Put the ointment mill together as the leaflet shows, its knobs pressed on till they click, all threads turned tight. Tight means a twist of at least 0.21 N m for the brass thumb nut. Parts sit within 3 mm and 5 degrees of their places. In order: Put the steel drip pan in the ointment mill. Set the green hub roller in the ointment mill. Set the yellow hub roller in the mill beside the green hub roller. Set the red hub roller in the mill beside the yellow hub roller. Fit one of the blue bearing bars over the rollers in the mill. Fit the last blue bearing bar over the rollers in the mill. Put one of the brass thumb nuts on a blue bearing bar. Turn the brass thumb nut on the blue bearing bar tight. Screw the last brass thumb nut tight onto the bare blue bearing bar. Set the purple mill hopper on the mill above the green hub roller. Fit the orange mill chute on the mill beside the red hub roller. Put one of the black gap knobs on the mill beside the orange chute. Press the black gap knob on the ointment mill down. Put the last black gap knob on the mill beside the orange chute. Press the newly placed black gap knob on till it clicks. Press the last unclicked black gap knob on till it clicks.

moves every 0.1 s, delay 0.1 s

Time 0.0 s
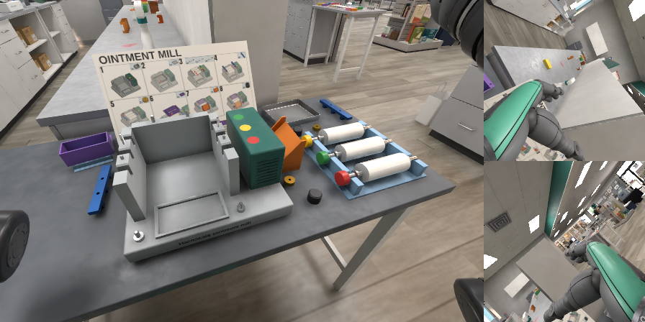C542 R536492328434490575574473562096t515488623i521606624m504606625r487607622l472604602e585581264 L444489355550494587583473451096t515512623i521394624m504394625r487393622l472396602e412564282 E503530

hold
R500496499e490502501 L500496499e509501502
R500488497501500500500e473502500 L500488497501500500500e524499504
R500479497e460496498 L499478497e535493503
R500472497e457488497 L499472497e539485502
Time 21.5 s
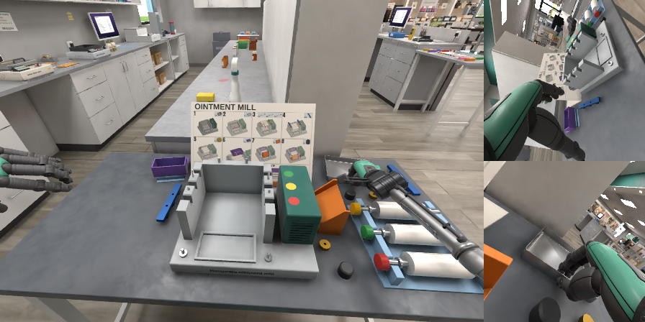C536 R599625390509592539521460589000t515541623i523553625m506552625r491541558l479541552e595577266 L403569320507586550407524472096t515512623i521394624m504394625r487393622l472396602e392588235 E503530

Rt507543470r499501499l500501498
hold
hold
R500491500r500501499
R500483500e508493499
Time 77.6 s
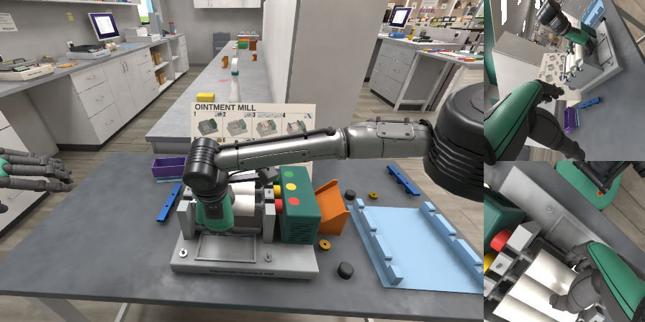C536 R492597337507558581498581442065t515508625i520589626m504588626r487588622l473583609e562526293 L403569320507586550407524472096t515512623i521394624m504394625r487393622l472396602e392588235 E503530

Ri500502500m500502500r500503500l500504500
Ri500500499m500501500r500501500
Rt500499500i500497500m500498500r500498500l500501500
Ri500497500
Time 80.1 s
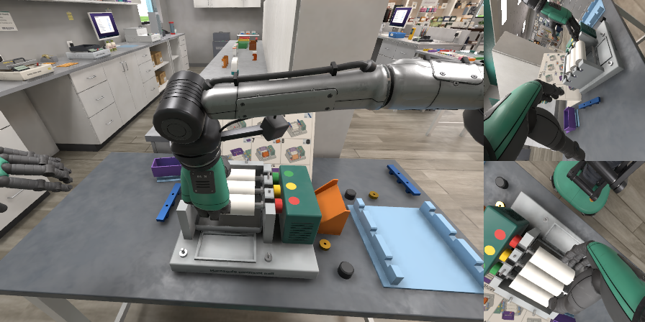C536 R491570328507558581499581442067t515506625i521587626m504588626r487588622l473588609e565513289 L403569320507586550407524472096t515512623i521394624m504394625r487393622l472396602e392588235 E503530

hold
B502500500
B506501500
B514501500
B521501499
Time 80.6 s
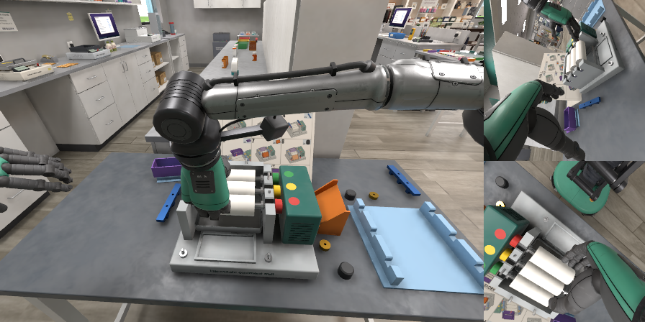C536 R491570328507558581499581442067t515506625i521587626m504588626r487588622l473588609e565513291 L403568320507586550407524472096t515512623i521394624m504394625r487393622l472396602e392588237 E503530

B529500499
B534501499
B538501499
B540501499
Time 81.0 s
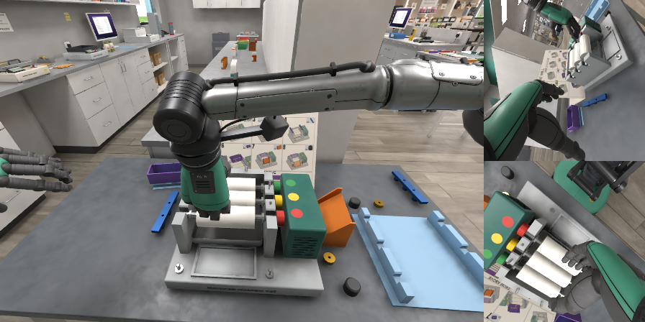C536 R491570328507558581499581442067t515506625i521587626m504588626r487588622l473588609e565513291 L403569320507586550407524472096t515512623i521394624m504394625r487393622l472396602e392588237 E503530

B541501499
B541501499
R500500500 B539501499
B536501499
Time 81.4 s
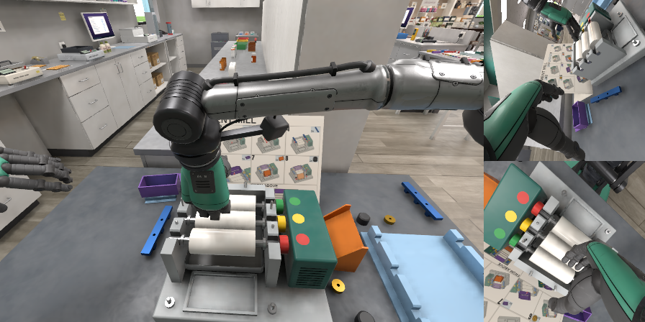C536 R491570328507558581499581442067t515506625i521587626m504588626r487588622l473588609e565513291 L403569320507586550407524472096t515512623i521394624m504394625r487393622l472396602e392588237 E503530

B532501499
B526501499
B519501500
B511501500
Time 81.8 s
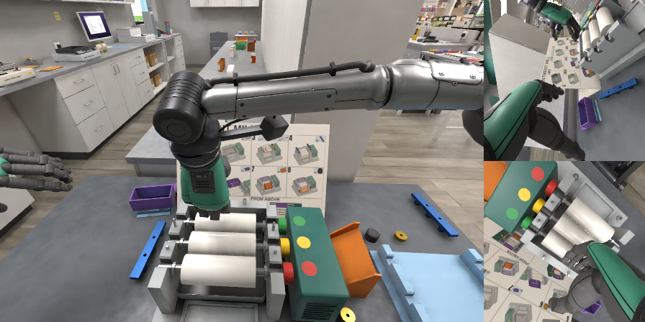C536 R491571328507558581499581442067t515506625i521587626m504588626r487588622l473588609e565512289 L403569320507587549407524472096t515512623i521394624m504394625r487393622l472396602e392588235 E503530

hold
hold
hold
hold
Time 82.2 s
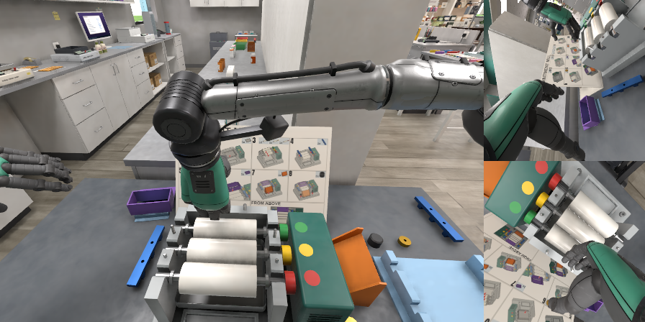C536 R491570328507558581499581442067t515506625i521587626m504588626r487588622l473588609e565513289 L403569320507586550407524472096t515512623i521394624m504394625r487393622l472396602e392588235 E503530

hold
hold
E502512
E508539
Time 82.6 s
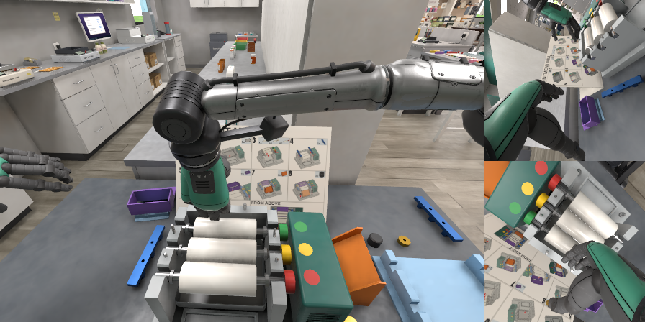C536 R491570328507558581499581442067t515506625i521587626m504588626r487588622l473588609e565513289 L403569320507586550407524472096t515512623i521394624m504394625r487393622l472396602e392588235 E503530

E514572
E519598
E520604
E517587
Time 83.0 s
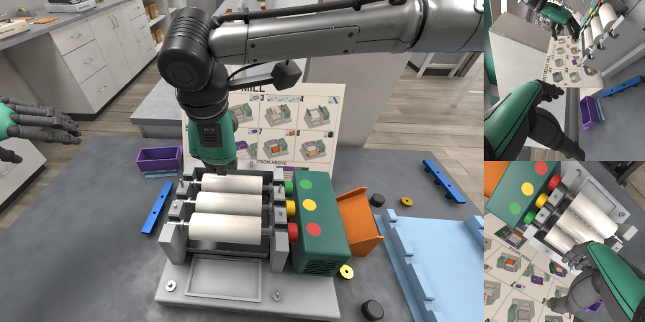C552 R497564332512558581496581442067t515506625i521587626m504588626r487588622l473588609e568506289 L409562328510586549406524477096t515512623i521394624m504394625r487393622l472396602e393582244 E506546

E511555
hold
hold
hold
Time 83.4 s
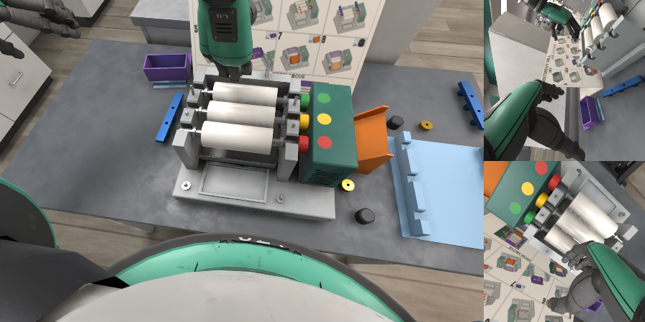C566 R502559336515558580493581442067t515506625i521587626m504588626r487588622l473588609e571502290 L414558337512586549405524482096t515512623i521394624m504394625r487393622l472396602e394577253 E509560

hold
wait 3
Lr500504501
Li501500500m501500500r500524499l501512505
Li502500500m502500500r501558481l504543504
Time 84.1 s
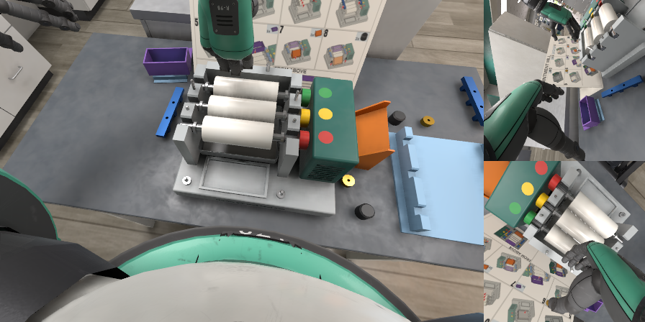C566 R502559336515558580493581442067t515506625i521587626m504588626r487588622l473588609e571502290 L414558337512586549405524482096t515512623i521394624m504394625r487401623l472398604e394577254 E509560

Li502500500r502559455l507563480
Lr503537450l506550456
Lr502511468l503522458
Ll500502477
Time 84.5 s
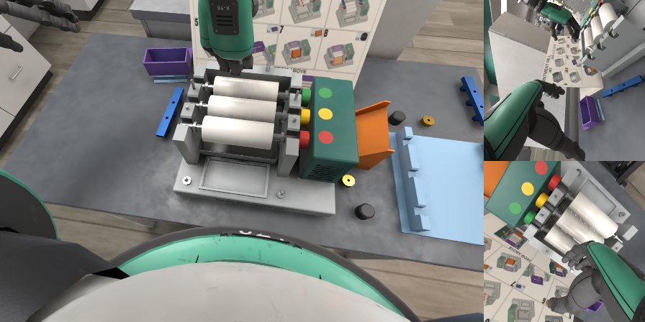C566 R502559336515558580493581442067t515506625i521587626m504588626r487588622l473588609e571502290 L414558337512586549405524482096t515512623i523394624m506394625r490460572l479463568e394577254 E509560

Ll500499492
R505499498500502502500 L502501500499501500500i500502501r500499495l500499496
R519499495499506506500 L507507501497502501500t500493502i500506502m500504501
R535499491499511511500 L512513502496504502500t500497501i500504501m500503500
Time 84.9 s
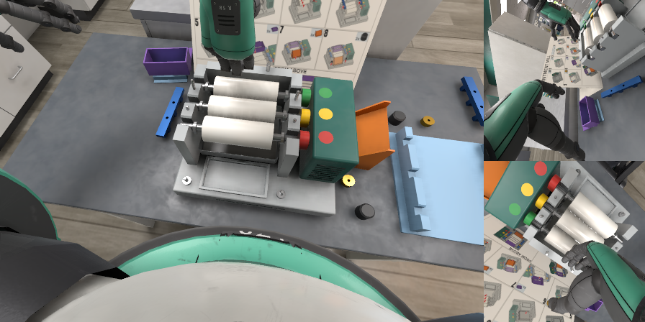C566 R505559335516559579488581442067t515506625i521587626m504588626r487588622l473588609e575502289 L415559337513587547404523483096t515511623i523397625m506395626r490460567l478461560e394577254 E509560

R548499488498515516500 L515515502495505503500m500501500
R555498486498518519500e567511467 L516515502495505503500t500483503i500509501m500509500r500500498l501499498
R559498485497519520500e567512457 L515515502495505503500t500496501i501502500m500503500r499500500l501500500
R560498484497520520500 L514515502495505503500t500497500i501503500m500504500r500500501
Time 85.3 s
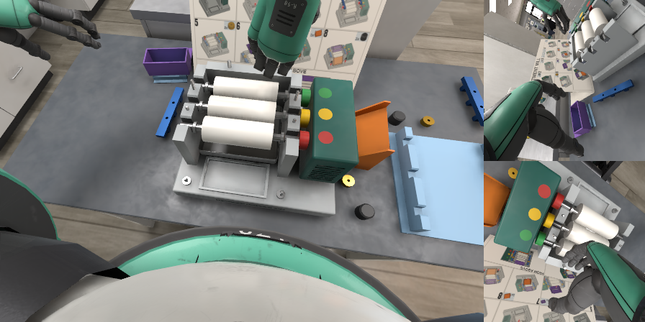C566 R526559329519565574456572447067t515506625i521587626m504588626r487588622l473588609e600506276 L421566338512591540402518488081t515499626i523405626m506402626r490460565l479461559e393576255 E509560

R561498484497520520500 L514516502494505503500t500503498i500500499m500502500r500500501l500500501
R562498485497520519500 L515516502494505503500i500502500m500504500
R562498485497520519500 L515516502495505502500t500498499i500503499m500504499
R562498484497520520500 L514515503495505502500t500496500i500503500m500504500
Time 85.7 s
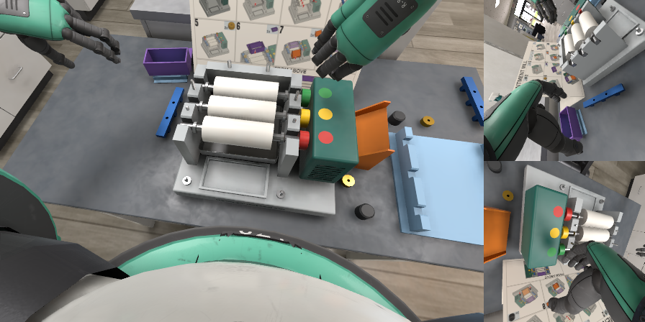C566 R550559322519573565425554462067t515506625i521587626m504588626r487588622l473588609e621516250 L427573338511594532401513494082t515502624i524406626m506405625r490460566l479461560e393575257 E509560

R562498484498520520500 L514515503495505502500t500495500i500503500m501504500
R562499485498521520500 L514515502495505503500t500487501i500505501m500506500r500500499l500500499
R562499485497521519500 L515515502495505503500t499500500i500499500m500501500r499500500l500501500
R562499484497520519500 L515516503494505503500t500497500i500503500m500504500r500500501l500500501
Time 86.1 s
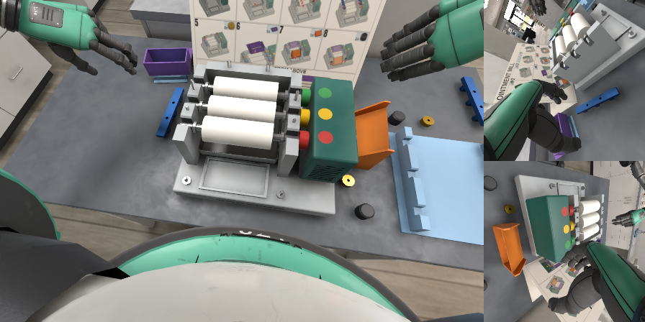C566 R575558316515580558405528486067t515506625i521587626m504588626r487588622l473588609e627524221 L433579339509597524400509500068t515493625i524410626m506410625r490460566l479461559e393574260 E509560

R562498484497520520500e496512448 L514516503494505502500t500499499m500504500r500500501l500500501
R562499485497520520500e493512456 L514516502495505502500t500498500i500506500m500505500
R559499485498519519500e493510465 L515516502495505502500t500497500i500503500m500505500
R555499486498517517500e493507473 L515515503495505503500t500496500i500503500m500505500
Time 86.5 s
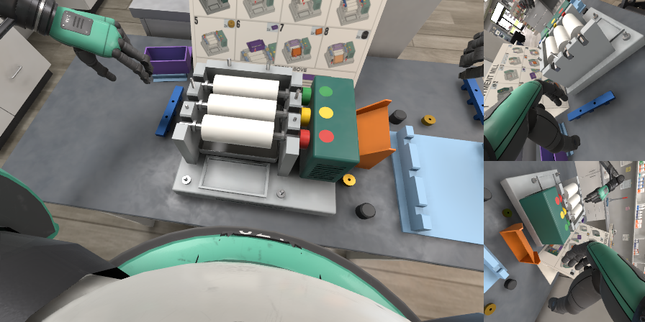C566 R600557309507585552401500512067t515506625i521587626m504588626r487588622l473588609e624528202 L439585339507599515400506507063t515492625i524414626m506415625r490460567l478461560e394573264 E509560

R546499488498515514500e495505481 L514515503495505503500i500503500m500505500
R536501491498512511500e497504489 L514517502495505503500t500496500i500507500m500505500
R519500495e498502494 L514516503495505502500t500496500i500503500m500504500
Re500500498 L514516503495504502500t500496500i500504500m500505500
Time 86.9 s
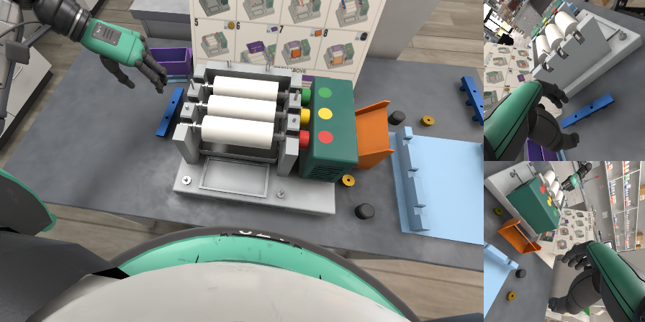C566 R614558305501587550405485529067t515506625i521587626m504588626r487588622l473588609e622530196 L445592340503600508401502514052t515487625i524419626m506421625r490460567l478461560e397573270 E509560

L514516503495504502500t500496500i500505500m500504500
L513517502495504502500t500496500m500505500
R500500500500500500500 L510517501496503502500t500496500i500506500
L506515501498502501500t500496500
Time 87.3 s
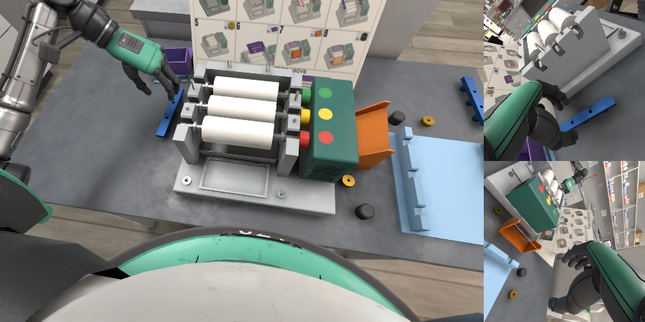C566 R614558305501587550405485528067t515506625i521587626m504588626r487588622l473588609e622530196 L450600341501600500402500519042t515482625i524425626m506427625r490460567l478461560e401574274 E509560

L503509501t500493499i500505499m500504499r500500499l501500499
L501503500500501500500t501484497i499509498m500508498r500500497l501500497
Lt500499500i500501500m500499500r500500499l501500500
Li500498501m500497501r500500501l500500501
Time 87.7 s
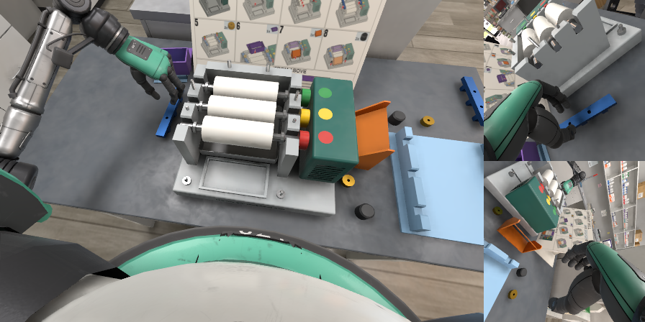C566 R614558305501587550405485529067t515506625i521587626m504588626r487588622l473588609e622530196 L451602341500600500402500521024t516471623i523432625m506432624r490460565l479461558e402575274 E509560

hold
Li500498500
L500507497
L501518493
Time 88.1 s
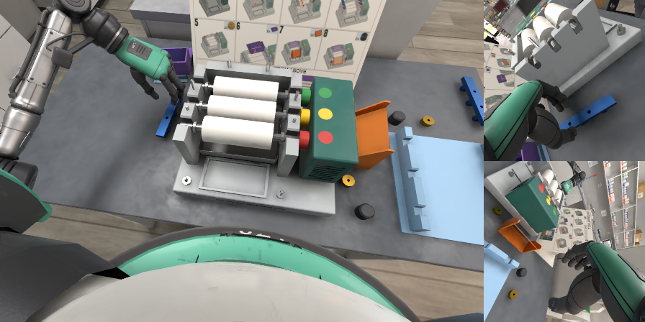C566 R614558305501587550405485528067t515506625i521587626m504588626r487588622l473588609e622530196 L451603341500600500402500521035t515478624i523428626m506428625r490460566l479461560e402575274 E509560

L501525493
L500524496
L500516499
L500507500
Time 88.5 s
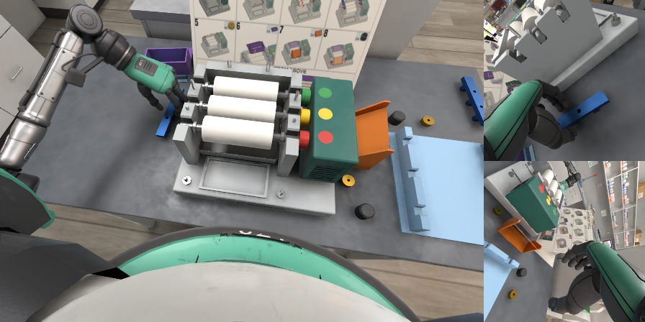C566 R614558305501587550405485528067t515506625i521587626m504588626r487588622l473588609e622530196 L451612339500600500402500521036t515478624i523428625m506428625r490460566l479461560e402577270 E509560

hold
Lt500499500i500501500m500501500
Lt500495500i500505500m500505500
hold
Lt500495500i500505500m500505500
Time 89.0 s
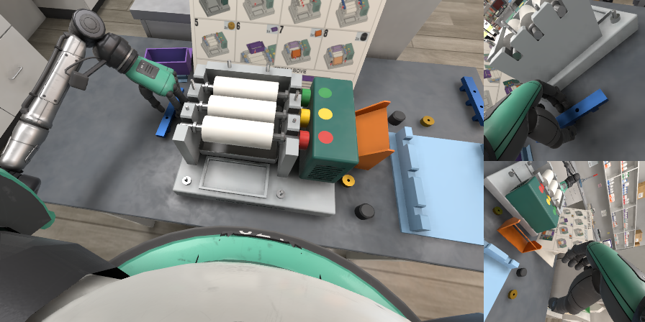C566 R614558305501587550405485528067t515506625i521587626m504588626r487588622l473588609e622530196 L451612339500600500402500521028t515475624i523432626m506432625r490460566l479461560e402577270 E509560

Lt500496500i500505500m500505500
Lt500496500i500505500m500505500
Lt500496500i500505500m500505500
Lt500501500i500506500m500501500
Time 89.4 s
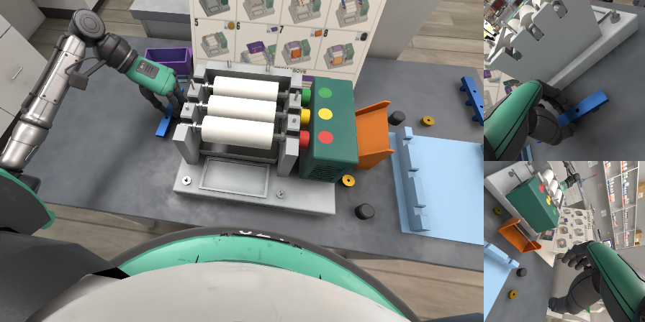C566 R614558305501587550405485528067t515506625i521587626m504588626r487588622l473588609e622530196 L451612339500600500402500521020t515471625i524437626m506437626r490460566l479461560e402577270 E509560

L500500500t500494498i500503499m500503498r500500499l500500499
Lt501484495i499506497m500506496r500500497l500500497
Lt502476492i498509496m500510496l501500497
Lr500500497
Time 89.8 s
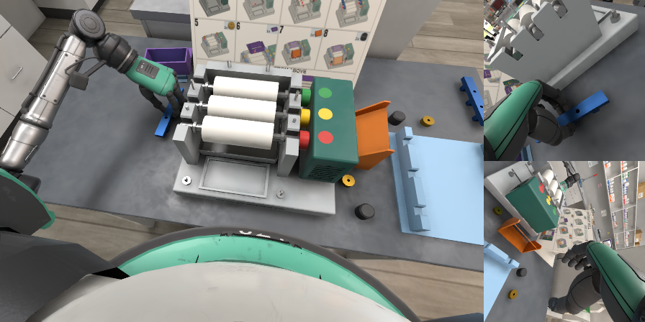C566 R614558305501587550405485528067t515506625i521587626m504588626r487588622l473588609e622530196 L451612339500600500402500521017t515470624i523438625m506438625r490460564l479461557e402577270 E509560

Li499510497m499510496r500500497l501499497
hold
Lr500500497
L500499500r500500497l500500498
L501489499
